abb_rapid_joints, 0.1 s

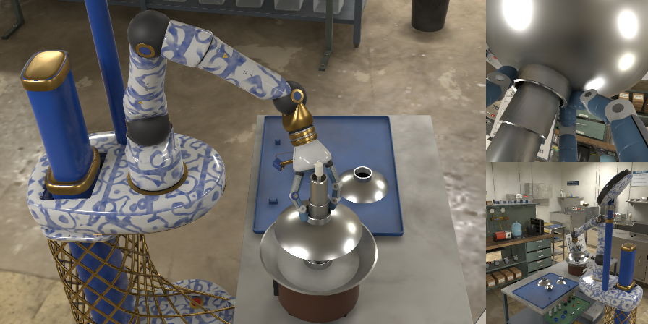R joints 69 20 63 120 -69 44 2, 500 -218 1060, 34 -48 -81, 81 58 -1, 36, tips 0 -62 146, 7 5 145, -6 4 146. Torso joints 559. Base. Camera 480 -1330 2123, -11 76 -64, 99 9 -6
MoveAbsJ [69.3,19.7,62.7,119.6,-69.3,44.3,2.0], vmax, fine, tool0;
g_MoveTo 35.7;
Set_thumb [0.0,-62.0,146.2];
Set_index [6.8,4.7,145.3];
Set_middle [-5.7,4.5,145.8];
Set_torso [558.7];
Set_base [0.0,0.0,0.0];

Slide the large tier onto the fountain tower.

MoveAbsJ [68.6,20.1,62.0,119.8,-70.3,44.3,3.0], vmax, fine, tool0;
g_MoveTo 21.1;
Set_thumb [1.0,-46.7,146.3];
Set_index [1.6,-2.2,141.8];
Set_middle [1.5,-7.2,138.8];
Set_base [0.2,-0.1,0.0];
